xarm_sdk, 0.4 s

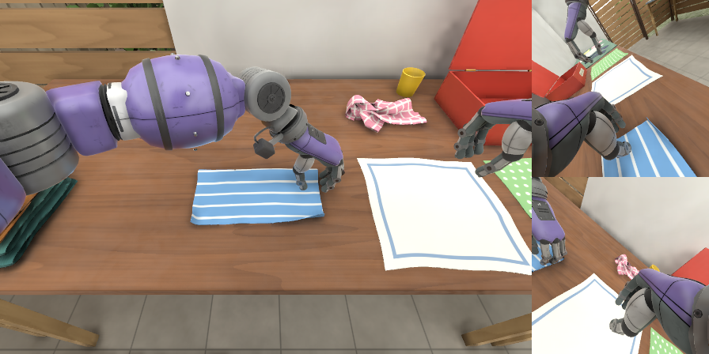R 487 -347 134, 0 0 -100, 99 17 -1, 27, tips 15 26 125, 21 68 126, 4 68 125, -12 68 121. L 512 -99 39, 0 0 -100, -2 100 0, 27, tips 15 -26 125, 21 -68 126, 4 -67 125, -12 -68 122. Base. Head 0 49. Camera 191 0 428, 66 0 -75, 0 -100 0
right.set_servo_cartesian([486.7, -347.3, 133.5, -179.7, 0.1, 99.7])
right.set_gripper_position(239)
right.move_thumb(14.7, 25.7, 124.6)
right.move_index(20.7, 67.5, 125.8)
right.move_middle(4.1, 67.7, 125.3)
right.move_ring(-12.3, 68.0, 121.5)
left.set_servo_cartesian([511.6, -98.8, 39.0, -179.9, 0.0, -179.0])
left.set_gripper_position(237)
left.move_thumb(15.0, -25.8, 124.6)
left.move_index(21.3, -67.6, 125.6)
left.move_middle(4.1, -67.4, 125.2)
left.move_ring(-12.3, -68.1, 121.7)
base.move(0.0, 0.0, 0.0)
head.move(0.0, 48.8)

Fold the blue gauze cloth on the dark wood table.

right.set_servo_cartesian([489.0, -351.2, 133.7, -179.7, 0.2, 99.7])
right.move_thumb(14.7, 25.4, 124.5)
right.move_index(20.7, 68.1, 125.4)
right.move_middle(4.1, 67.0, 124.9)
right.move_ring(-12.2, 67.4, 121.4)
left.set_servo_cartesian([511.5, -99.5, 25.0, -179.9, 0.1, -179.9])
left.set_gripper_position(236)
left.move_thumb(15.0, -25.9, 124.6)
left.move_index(21.2, -68.4, 125.9)
left.move_middle(4.1, -67.9, 125.5)
base.move(0.1, 0.2, 0.0)
